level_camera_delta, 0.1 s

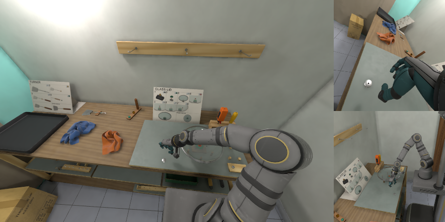R -4 629 343, -6 99 -9, -81 0 59, 22, tips 14 15 91, 14 64 91, 5 36 62. Base. Camera 747, 0 67 75, 100 0 0

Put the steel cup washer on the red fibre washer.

R489553493500500500501t500500500i500500501m500500500 B500500500
